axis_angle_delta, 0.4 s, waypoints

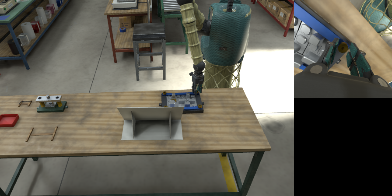R 551 -148 68, 0 1 -100, -63 78 1, 34. Base. Camera 2095 -18 1276, -72 -26 -64, -30 95 -5

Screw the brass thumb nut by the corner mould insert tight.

position: 0.0 0.0 0.0; rotation: 0.00 -0.01 1.00 50.4
base: 0.0 0.0 0.0
